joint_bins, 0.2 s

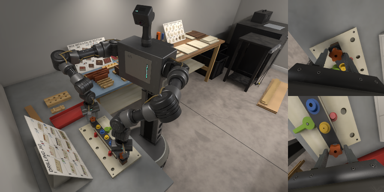R joints 92 20 -111 114 -71 -7 117, 441 -145 89, 1 0 -100, 91 -41 1, 50. L joints 102 22 -130 102 -53 4 -152, 512 209 89, 0 0 -100, 66 -75 0, 50. Torso joints 789. Base. Camera 865 589 948, -63 -45 -63, -61 79 4

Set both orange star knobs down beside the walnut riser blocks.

127 128 130 128 126 128 151 115 129 127 125 128 131 129 103 115 128 128 128 128
